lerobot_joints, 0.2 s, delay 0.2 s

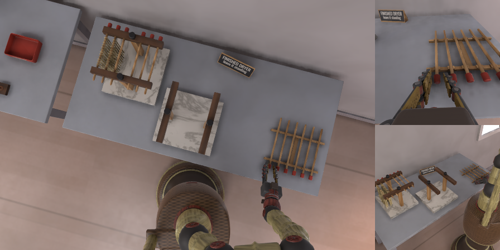R joints 82 19 50 107 -68 -46 4, 274 -421 31, 70 -21 -68, -28 -96 0, 34. Torso joints 230. Base. Camera 407 22 1412, 7 0 -100, -2 -100 0
{"j1.pos": 82.4, "j2.pos": 19.2, "j3.pos": 50.5, "j4.pos": 107.0, "j5.pos": -68.5, "j6.pos": -45.9, "j7.pos": 3.9, "grip.pos": 25, "t1.pos": 229.6, "forward.pos": 0.0, "left.pos": 0.0, "turn_left.pos": 0.0}

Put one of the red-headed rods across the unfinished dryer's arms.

{"j1.pos": 82.4, "j2.pos": 19.2, "j3.pos": 50.5, "j4.pos": 107.0, "j5.pos": -68.5, "j6.pos": -45.9, "j7.pos": 3.9, "grip.pos": 7, "t1.pos": 229.6, "forward.pos": -0.1, "left.pos": 0.0, "turn_left.pos": 0.0}
